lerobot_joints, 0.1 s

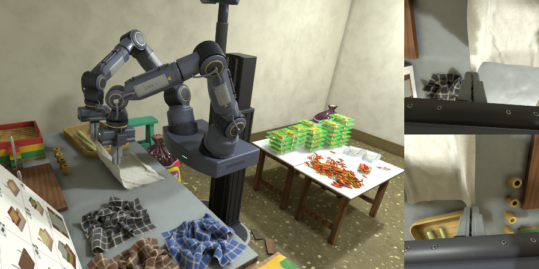R joints -13 41 11 83 -31 64 -53, 536 -82 907, 7 0 -100, 100 0 7, 2. L joints -3 35 12 87 -31 62 -62, 535 153 908, 7 0 -100, -100 0 -7, 1. Torso joints 446. Base. Camera 837 997 1390, -57 -72 -39, -80 59 7
{"right_j1.pos": -12.9, "right_j2.pos": 40.6, "right_j3.pos": 11.2, "right_j4.pos": 83.2, "right_j5.pos": -31.3, "right_j6.pos": 64.0, "right_j7.pos": -53.4, "right_grip.pos": 2, "left_j1.pos": -3.2, "left_j2.pos": 35.0, "left_j3.pos": 11.5, "left_j4.pos": 87.3, "left_j5.pos": -30.9, "left_j6.pos": 61.8, "left_j7.pos": -62.4, "left_grip.pos": 1, "t1.pos": 445.5, "forward.pos": 0.0, "left.pos": 0.0, "turn_left.pos": 0.0}

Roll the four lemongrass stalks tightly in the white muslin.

{"right_j1.pos": -11.7, "right_j2.pos": 44.8, "right_j3.pos": 10.8, "right_j4.pos": 79.7, "right_j5.pos": -31.6, "right_j6.pos": 63.1, "right_j7.pos": -54.9, "right_grip.pos": 3, "left_j1.pos": -2.5, "left_j2.pos": 39.6, "left_j3.pos": 11.0, "left_j4.pos": 83.5, "left_j5.pos": -31.2, "left_j6.pos": 61.2, "left_j7.pos": -63.4, "left_grip.pos": 2, "t1.pos": 445.5, "forward.pos": 0.1, "left.pos": 0.1, "turn_left.pos": 0.0}
